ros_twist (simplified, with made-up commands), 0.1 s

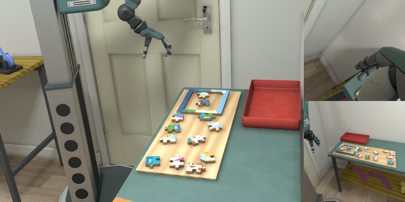R 335 18 156, 0 0 -100, 100 0 0, 93, tips 15 -12 123, 19 106 124, 4 86 123. Camera 304 -1659 699, -1 91 -42, 99 -4 -10

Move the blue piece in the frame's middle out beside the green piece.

twist: {linear: {x: 0.000, y: 0.000, z: 0.000}, angular: {x: 0.00, y: 0.00, z: 0.00}}
gripper: {position: 0.072}
thumb: {thumb_x: 0.000, thumb_y: 0.000, thumb_z: 0.000}
index: {index_x: 0.000, index_y: 0.000, index_z: 0.000}
middle: {middle_x: 0.008, middle_y: -0.027, middle_z: -0.081}
